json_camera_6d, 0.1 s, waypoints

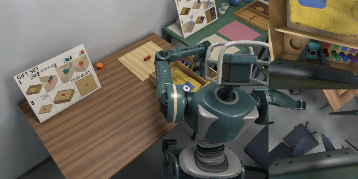R 709 -54 1353, 0 64 77, -25 -74 62, 55. L 429 -115 1569, 0 65 76, -64 -58 50, 33. Base. Camera 1172, 1 -64 -76
{"right": {"position": [0.709, -0.054, 1.353], "rotation": [-0.969, 0.189, -0.160, -0.248, -0.744, 0.621], "gripper": 0.055}, "left": {"position": [0.429, -0.115, 1.569], "rotation": [-0.767, 0.490, -0.414, -0.642, -0.584, 0.498], "gripper": 0.033}, "base": [0.000, 0.000, 0.000]}

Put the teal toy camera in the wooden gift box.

{"right": {"position": [0.709, -0.054, 1.353], "rotation": [-0.971, 0.176, -0.162, -0.239, -0.744, 0.624], "gripper": 0.055}, "left": {"position": [0.429, -0.114, 1.571], "rotation": [-0.767, 0.489, -0.415, -0.641, -0.584, 0.498], "gripper": 0.027}, "base": [0.000, 0.000, 0.000]}
